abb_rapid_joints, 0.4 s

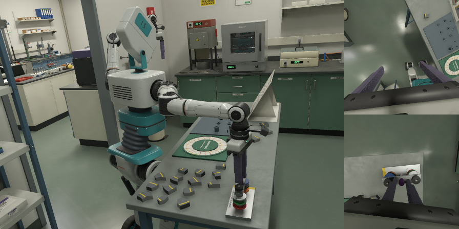R joints 84 139 -89 60 -85 90 2, -128 -759 937, 0 0 -100, -99 -16 0, 32. L joints 157 24 -137 66 -35 107 -155, 437 243 1277, 0 0 -100, 0 -100 0, 128. Torso joints 345. Base. Camera -918 -1236 1519, 66 67 -32, 69 -72 -10
T_ROB_R: MoveAbsJ [83.9,138.6,-88.5,60.1,-84.9,90.0,2.3], vmax, fine, tool0;
T_ROB_R: g_MoveTo 31.9;
T_ROB_L: MoveAbsJ [156.6,23.7,-137.1,66.3,-34.5,107.5,-154.6], vmax, fine, tool0;
T_ROB_L: g_MoveTo 128.0;
Set_torso [345.4];
Set_base [0.0,0.0,0.0];

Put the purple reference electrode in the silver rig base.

T_ROB_R: MoveAbsJ [80.8,138.7,-85.3,59.4,-83.5,92.3,1.9], vmax, fine, tool0;
